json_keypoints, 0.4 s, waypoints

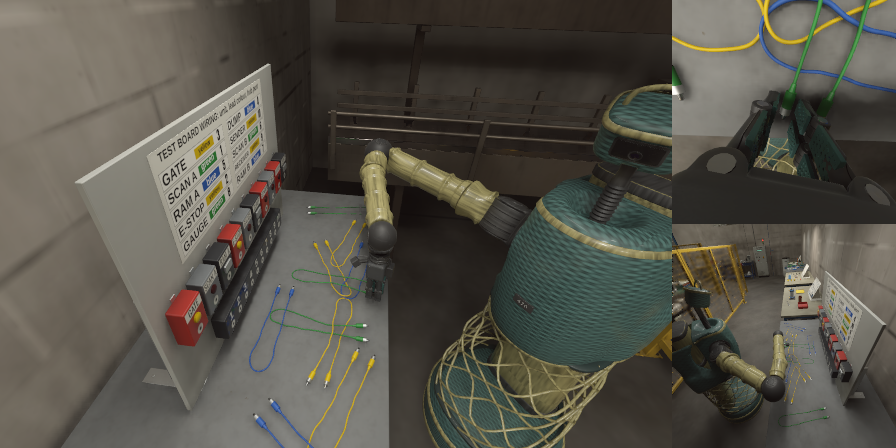R 509 -286 27, -1 0 -100, -74 -68 1, 23. Base. Camera 969 321 831, -37 -72 -58, -90 44 2
{"arm": {"points": [510.2, -286.6, 146.6, 525.2, -271.9, 26.5, 493.3, -301.1, 26.7]}, "base": [0.0, 0.0, 0.000]}

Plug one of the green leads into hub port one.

{"arm": {"points": [510.0, -286.9, 136.6, 525.2, -271.9, 16.6, 493.3, -301.1, 16.7]}}
